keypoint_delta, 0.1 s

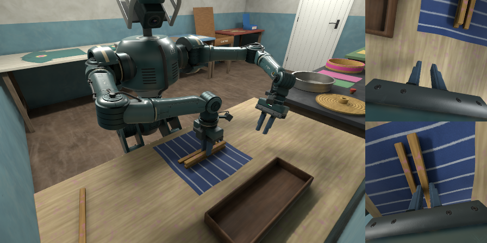R 89 490 579, 0 100 1, 60 1 -80, 16. L 326 451 665, -28 94 -20, -59 0 81, 23. Base. Camera 525, 0 52 85, 100 1 0

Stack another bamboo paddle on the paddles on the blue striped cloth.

R500509500509499488490499514 L500500500
